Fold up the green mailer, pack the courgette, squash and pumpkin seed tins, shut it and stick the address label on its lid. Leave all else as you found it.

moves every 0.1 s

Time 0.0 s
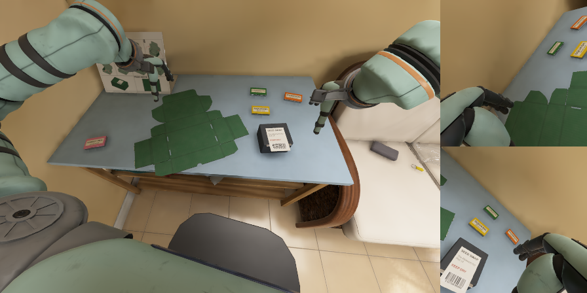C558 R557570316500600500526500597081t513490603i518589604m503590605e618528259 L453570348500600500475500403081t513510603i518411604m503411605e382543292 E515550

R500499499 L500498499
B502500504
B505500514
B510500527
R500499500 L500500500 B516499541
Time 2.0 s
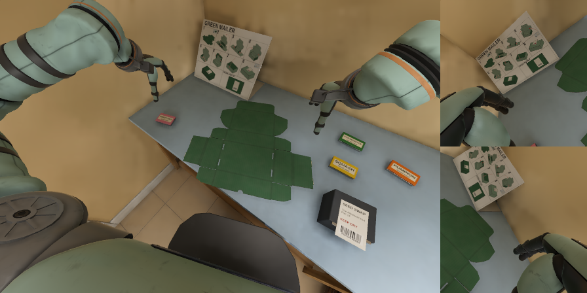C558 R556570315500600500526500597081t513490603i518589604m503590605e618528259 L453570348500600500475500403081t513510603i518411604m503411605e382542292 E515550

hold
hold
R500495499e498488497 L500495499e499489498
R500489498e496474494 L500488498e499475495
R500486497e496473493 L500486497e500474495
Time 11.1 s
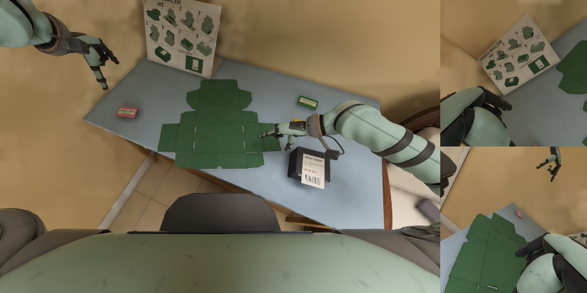C565 R543609304479598494410483541060t513489603i513588604m505536564e628573250 L425568337500600500500500400060t513511603i513412604m505463562e370535263 E500557

R500507499t500509500i500490496 L509517489501511498500t500491500i500510496
R500511499t500511496i500488492 L513526484501516497500t500489496i500512491
R500513498t500513489i500490488 L514529482501517496500t500487489i500509488
R500513498t500512487i500492489 L515530482501518496500t500488487i500508489
R500513499t500507491i500497494 L515530482501518496500t500493491i500503494
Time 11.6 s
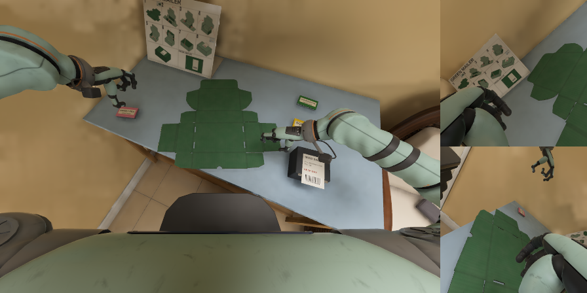C565 R543616304479598494410483541034t513507595i513570594m505536562e626577249 L432583330506600501473502404035t513493595i513429594m505463562e368538257 E500557

R500513500t500504495i500497497 L515530483501518496500t500496495i500503497
R500513499t500501500 L515529483502517496500t500499500
R499512499t500506500i501493498m501500498 L515530482502517496500t500494499i501508498m501500498
R500512499t500501500i500499500m501500500 L515530482501518496500t500499499i500501500m501500500
R500513499t500500499i500501500m500500501 L514530483501518497500t500500499
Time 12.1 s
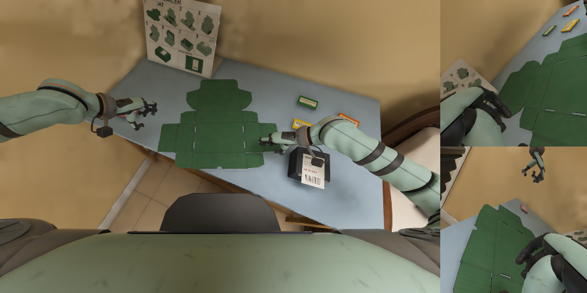C565 R543624305479598494410483541025t513513591i513565591m506536561e624582247 L442602320513599500440509421026t513487591i513435591m506463561e366546254 E500557

R500513499 L515529484501518497500
R500513499 L515530483501518496500
R500512499 L514530483501517496500
R500512499 L514530483501517497500
R499512499 L514530483501518497500
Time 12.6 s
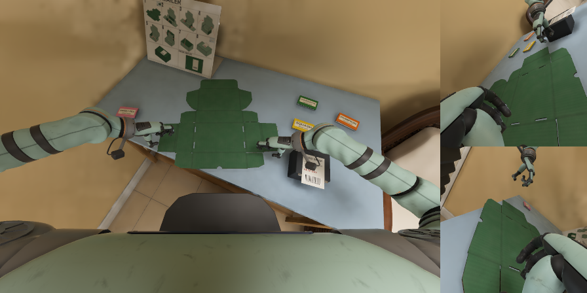C565 R543632305479598494410483541028t513511591i513567591m505536563e622586246 L450619311519598497417514446028t513489590i513433591m506463562e368559255 E500557

R499513499 L513532484501516497500
R500513499 L510535486501510498500
R500512499e493510496 L508536487501505499500
R500512499 L506533489
R500510499 L503524492
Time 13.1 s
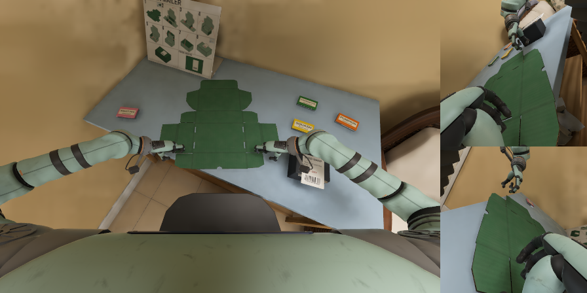C565 R542640305479598494410483541028t513511591i513567591m505536563e619591244 L455639304522597495411518457028t513489590i513433591m506463562e372575254 E500557

L501511496
R500500499
hold
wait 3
L500497499
hold
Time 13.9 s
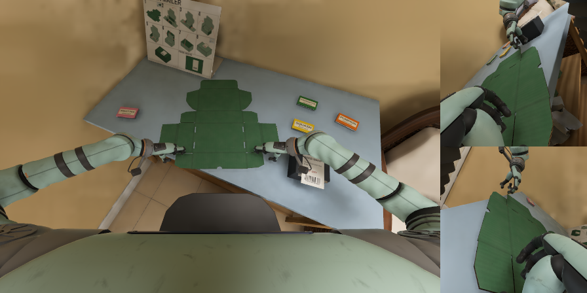C565 R542641305479598494410483541028t513511591i513567591m505536563e619592244 L455640304522598495411517457028t513489590i513433591m506463562e372576253 E500557

hold
L500498499
hold
R500500499 L500500499
R498506500 L500507500500501500500
R497512500 L500514501
R498512500 L500513501
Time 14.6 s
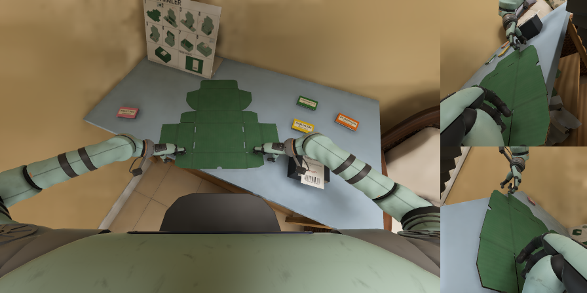C565 R541644305479598494410483541028t513511591i513567591m505536563e617594244 L455644304522598495411517458028t513489590i513433591m506463562e373578253 E500557

R499508499 L500508500
R499503499 L500503499500500500500
R500500499 L500500499
hold
hold
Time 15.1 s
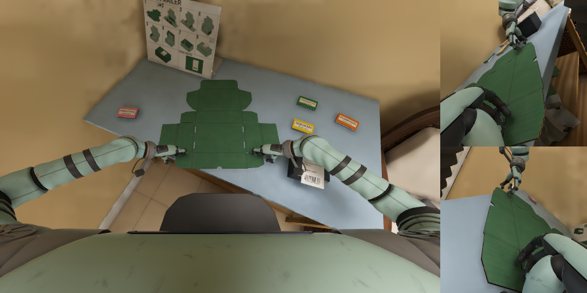C565 R541646305479598494410483541028t513511591i513567591m505536563e616595244 L455646304522597495411517458028t513489590i513433591m506463562e374580253 E500557

R499500499 L501500500
R498500499t500499500 L503501500
R495500499 L505500500
R492500499 L507498499
R493500499501500501500 L506498499
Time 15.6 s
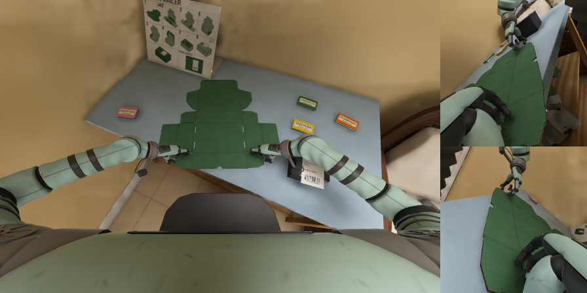C565 R539646305479598495410483541029t513510591i513567591m505536563e616596244 L457647304521598495411517458029t513489590i513433591m506463562e375581254 E500557

R495499499 L504498499
R496497499 L503496499
R497495499 L503493499
R497489499t502502499 L503488499501500500500
R496484499501500500500t502503499 L504484499
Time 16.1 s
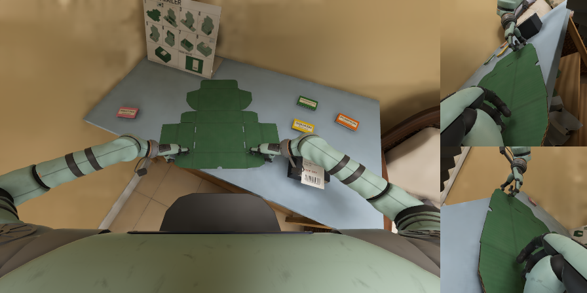C565 R538643305479598495410483540031t512509591i513567591m505536563e616595244 L458643304521598495411517458030t512491591i513433591m506463562e375580255 E500557

R493480499t502504499 L506481499501499500500t502497499
R490479499501501500500 L509479499502499500500
R487480499502501499500t502504498 L513479499502500501500
R484481499503502499500t503504498 L516481499502499501500t502497499
R481484500504505499500e490511503 L518485500503495501500t502497499
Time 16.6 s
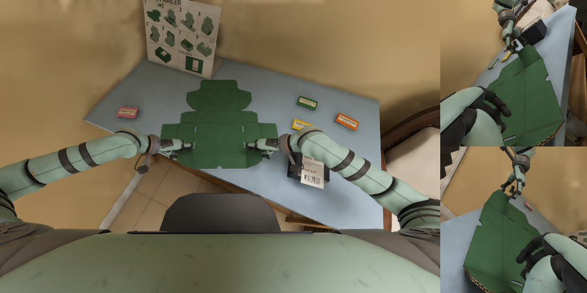C565 R533633305481598500411483542027t513512590i513567591m505536563e617593248 L463633305519598499411517457028t513489590i513433591m506463562e374578257 E500557

R478488501504509499500e485518500 L520488501504491502500
R476492501504512498500e480523498 L522491501505488502500
R476496501505513498500e474527497 L524494502505487502500
R476500502504513498500t500499500e471528495 L524498503504487501500t501501500
R477504503502512499500t500497500e468527494 L523502503502487500500
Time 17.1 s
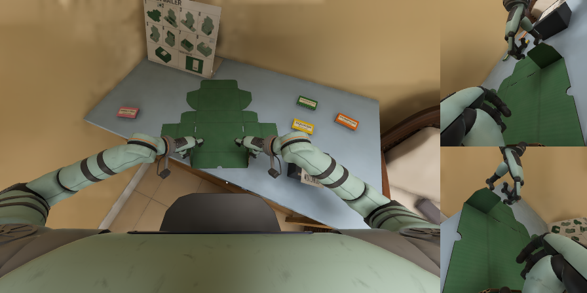C565 R522629306486599509420483557024t515515589i513567591m505536563e606604249 L474629306515599509420517442026t514486590i513433591m506463562e383593257 E500557

R478508503501512500500t499496501e468525491 L521507503501488500500t500502501
R480511502501512500500 L520510502501488500500t499503501
R483512500501512500500t499497500 L518512501501488500500
R486514499501512500500t499498500 L514514499501488500500t499502500
R491516499501512500500 L509516499501489500500
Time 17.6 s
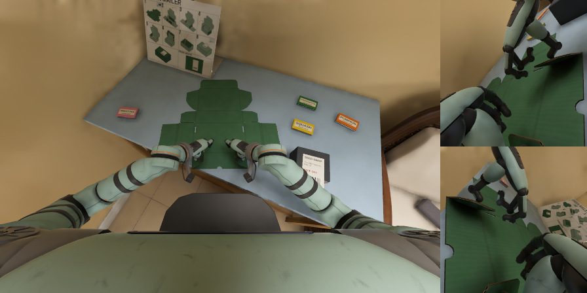C565 R511636307489599513436483575028t513511590i513567591m505536563e589616242 L485636307512598513437517424029t513489591i513433591m506463562e399608252 E500557

R495518500501511500500 L505518500500490500500
R499517500 L501517500500493501500
R501514500500502500500t500499500 L499514499
R502507500 L499508499
R501501499
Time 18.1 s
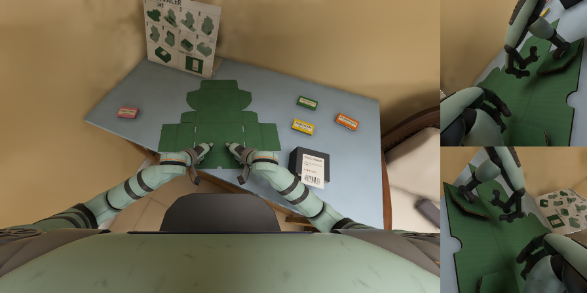C565 R511643308490599514442483580029t513510591i513567591m505536563e585618237 L485644308510599514443517419029t513490591i513433591m506463562e403613246 E500557

hold
hold
R510480499501497500500t500501500 L490480499500503500500
R521461499501494500500 L480461498500506500500
R526456498500491501500 L474456497500509499500
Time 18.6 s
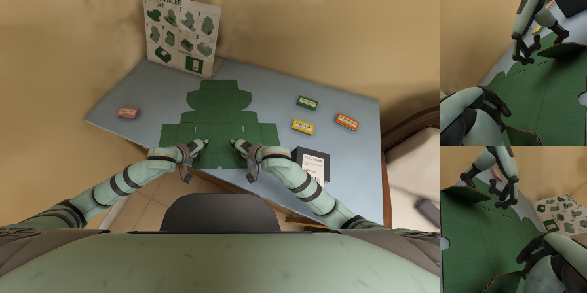C565 R517633307489598514438482576028t513511591i513567591m505536563e590616239 L479633307511598513439517423029t513490591i513433591m506463562e398609248 E500557

R529461501499488501500 L472461500500512499500t500499500
R529473516498485501500 L471473514498515499500
R528485532496484503500 L471486530495516497500
R526493542495486504500 L474494542495514496500
R523499546495487504500e510477534 L477500547496513496500
